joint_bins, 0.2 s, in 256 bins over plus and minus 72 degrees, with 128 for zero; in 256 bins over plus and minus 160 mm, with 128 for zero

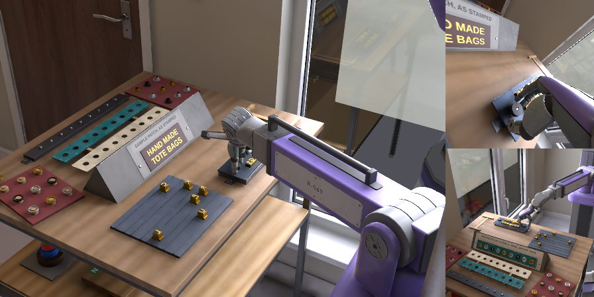R joints 22 87 43 -29 -64 53, 588 -291 43, -1 1 -100, 37 -93 -1, 35, tips 16 21 122, 24 72 123, 7 71 123, -8 28 70, -17 31 61. Torso joints 621. Base. Camera -88 932 1021, 42 -72 -55, -86 -51 1

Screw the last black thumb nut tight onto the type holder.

136 128 116 158 145 72 92 128 129 127 128 126 128 128 128 128 128 128 128 128 128 126 128 128 128 128
